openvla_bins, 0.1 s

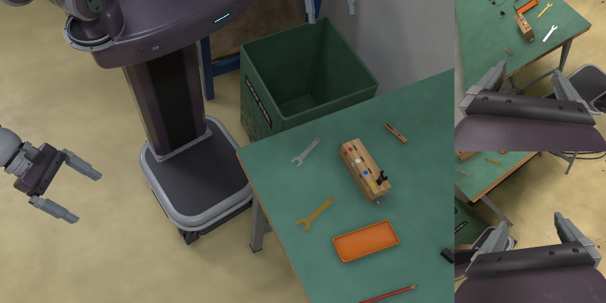R -297 91 874, 71 55 44, -27 79 -55, 94. L 270 -351 1094, 16 97 17, -88 6 47, 94. Camera 1005, -3 -49 -87

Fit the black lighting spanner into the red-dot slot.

128 132 134 128 128 128 255 128 132 135 128 128 128 255
